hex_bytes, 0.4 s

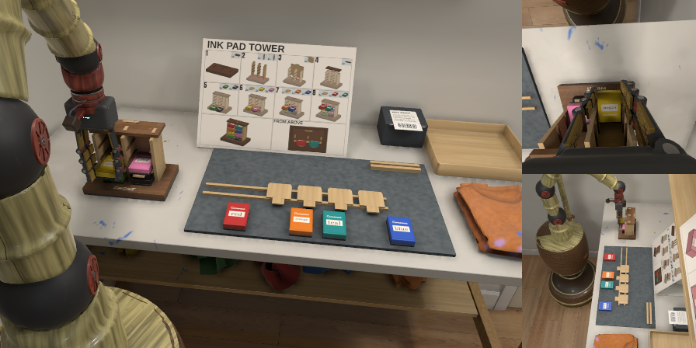R -344 584 823, 0 100 0, -99 0 11, 48. Base. Camera 662, 1 58 82, 100 -3 0

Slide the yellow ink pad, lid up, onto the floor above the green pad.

7298028098008008008E6800800800
